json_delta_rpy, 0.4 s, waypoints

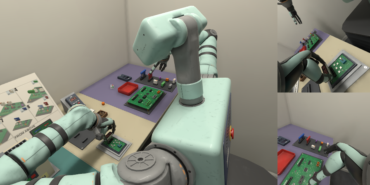R 363 -354 205, 46 3 -89, -20 -97 -13, 81, tips 13 -10 103, 18 89 104, 3 90 105. L 393 43 56, 0 -1 -100, 2 100 -1, 21, tips 12 -16 105, 14 -61 105, 5 -37 53. Base. Camera 48 362 564, 43 -72 -54, -86 -51 -2

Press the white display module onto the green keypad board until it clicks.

{"right": {"position": {"x": -0.2, "y": 0.2, "z": 0.1}, "rotation": {"roll": 0.1, "pitch": -0.1, "yaw": 0.0}}, "left": {"position": {"x": -0.6, "y": 0.1, "z": -7.6}, "rotation": {"roll": 0.0, "pitch": 0.1, "yaw": -0.1}, "grip": 0.07, "thumb": {"thumb_x": 6.0, "thumb_y": -40.0, "thumb_z": -18.0}, "index": {"index_x": 5.4, "index_y": 40.0, "index_z": -20.1}, "middle": {"middle_x": 0.0, "middle_y": 0.0, "middle_z": -0.1}}, "base": {"forward": 0.1, "left": 0.0, "turn_left": 0.0}}
